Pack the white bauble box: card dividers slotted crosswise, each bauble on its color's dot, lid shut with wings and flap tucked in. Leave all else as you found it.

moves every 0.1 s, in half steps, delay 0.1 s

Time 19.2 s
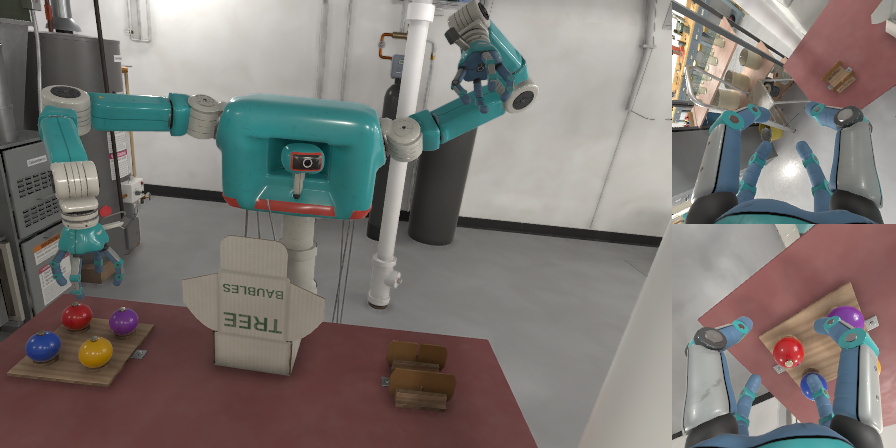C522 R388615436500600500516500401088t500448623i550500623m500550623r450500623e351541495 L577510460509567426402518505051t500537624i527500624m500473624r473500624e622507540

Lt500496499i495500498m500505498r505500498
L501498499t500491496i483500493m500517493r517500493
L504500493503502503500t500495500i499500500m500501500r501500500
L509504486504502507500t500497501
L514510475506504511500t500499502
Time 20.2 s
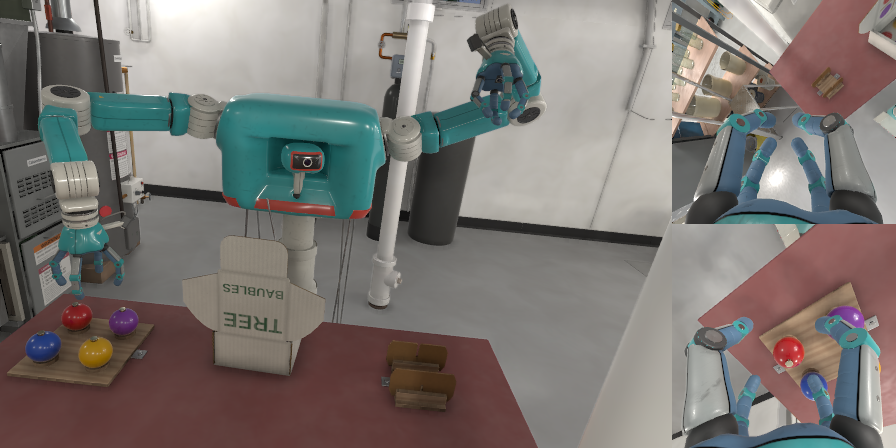C522 R388615436500600500516500401088t500449623i551500623m500551623r449500623e351541495 L582517448494574433401503513029t500522623i521500623m500479623r479500623e626516530

L508574419520516517500e501544429
L497588417520518514500e495550424
L487600415523518512500e488550419
L474612416524520507500e478546415
L461620420523522503500e470546415
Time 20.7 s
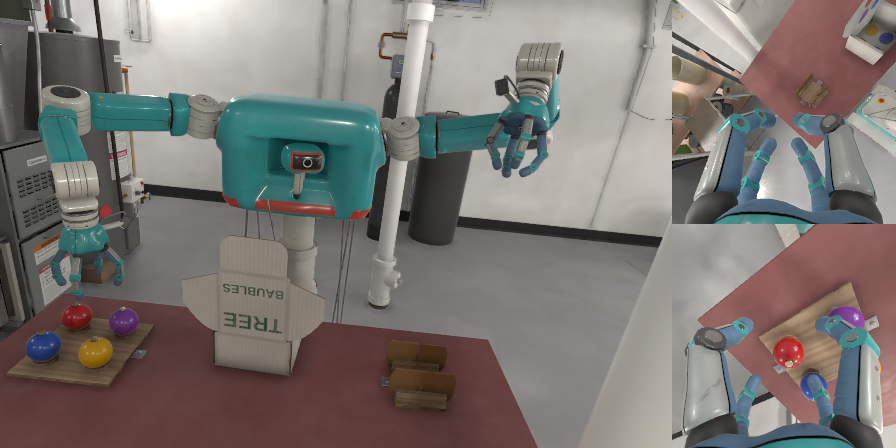C522 R388615436500600500516500401088t500449623i551500623m500551623r449500623e351541495 L583540426473583451405484526029t500522623i521500623m500479623r479500623e625529510

L451628427523524500500e460542413
L445630439523524495500e451538416
L440626450520526489500
L438622460519526485500e439524423
L444614468516526482500e436512434
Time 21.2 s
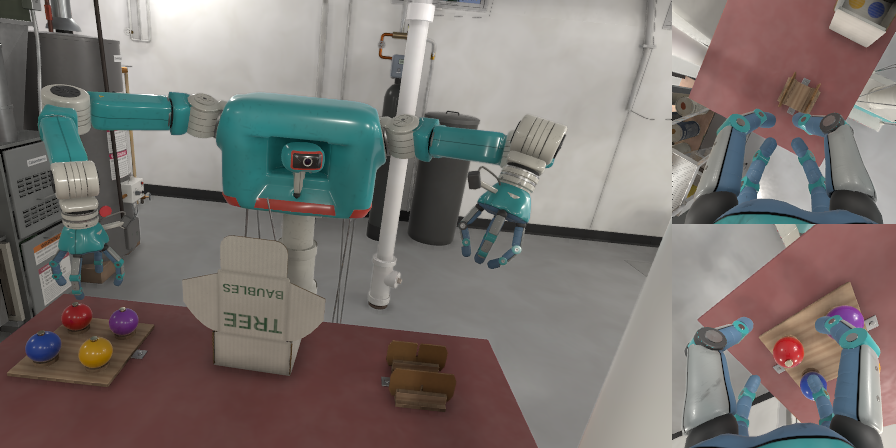C522 R388615436500600500516500401088t500449623i551500623m500551623r449500623e351540495 L569576408466592478412478543029t500522623i521500623m500479623r479500623e613541485

L451600475512526480500e436510443
L456590484510526479500e433510446
L465576487507524476500e434506453
L472562488504524476500e438508460
L479548490503522477500e444504468
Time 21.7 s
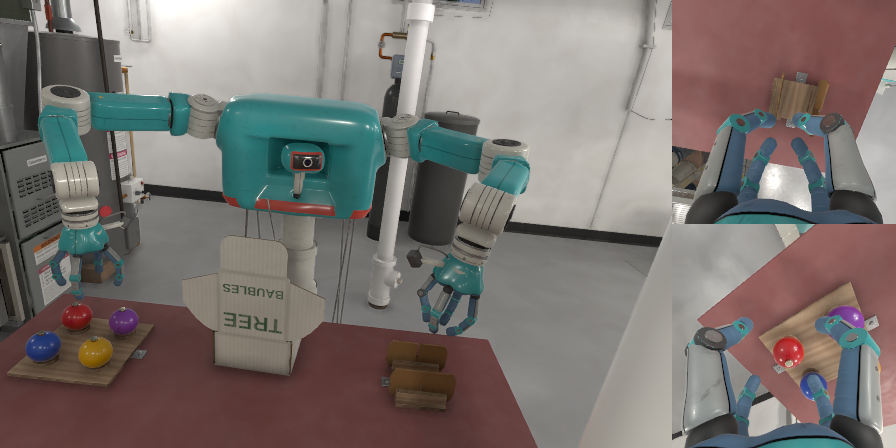C522 R388615436500600500516500401088t500449623i551500623m500551623r449500623e351541495 L556604401482598496422488561029t500522623i521500623m500479623r479500623e595543469

L486536491502518482500e454500478
L490524493502514484500e462502484
L493516496500510489500e472504486
L496510499500506492500e483498494
L499500499499504496500
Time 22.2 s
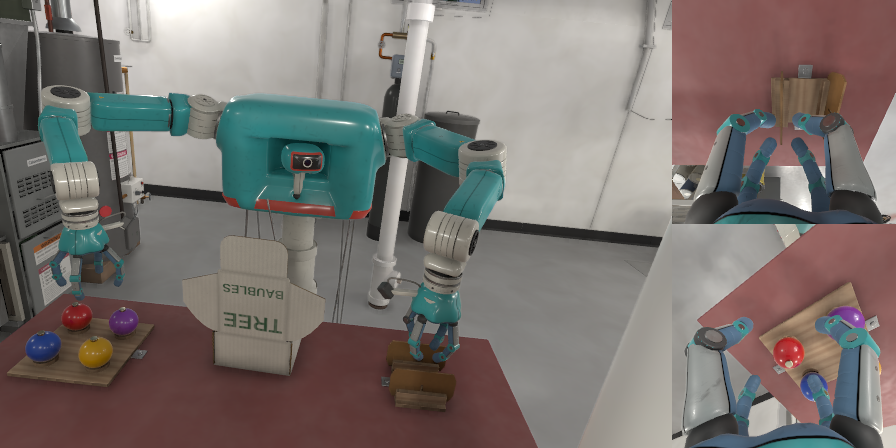C522 R388615436500600500516500401088t500449623i551500623m500551623r449500623e351541495 L552615399498600500432498573029t500522623i521500623m500479623r479500623e583544463

hold
L500500503
hold
hold
L501514501
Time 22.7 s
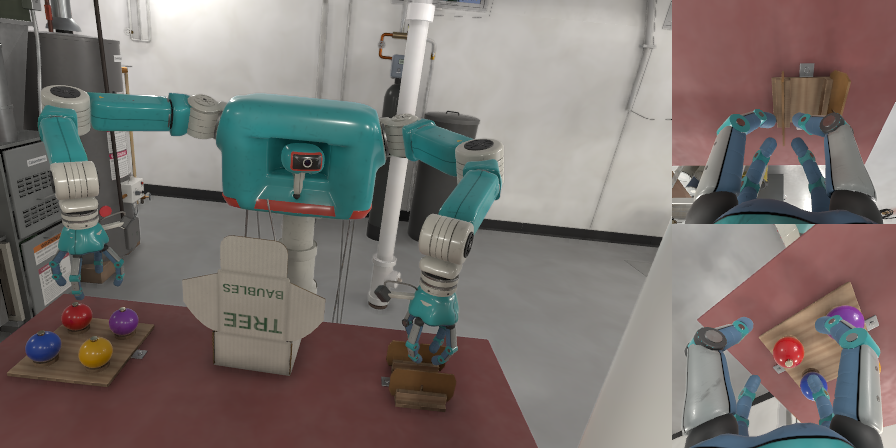C522 R388615436500600500516500401088t500449623i551500623m500551623r449500623e351541495 L552615398500600500433500574029t500522623i521500623m500479623r479500623e581544462

L503532500
L503540500
L503536500500498500500
L503530500
L501524501
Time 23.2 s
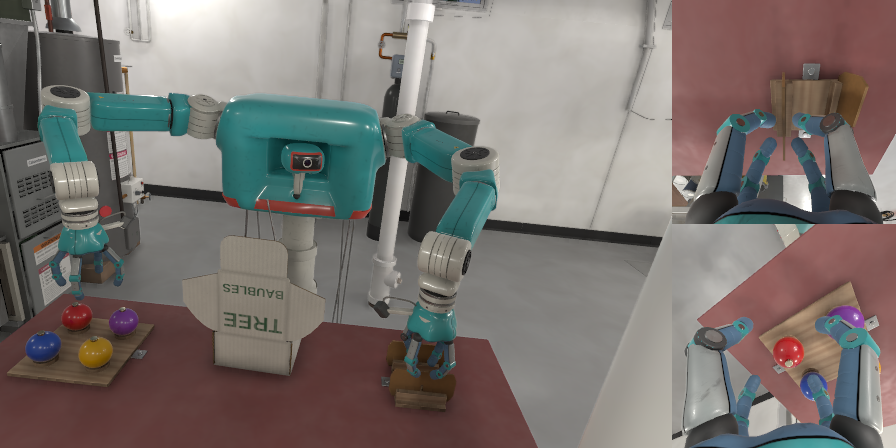C522 R388615436500600500516500401088t500449623i551500623m500551623r449500623e351541495 L552624398500600500433500574029t500522623i521500623m500479623r479500623e580549462

L500514503
hold
hold
hold
hold
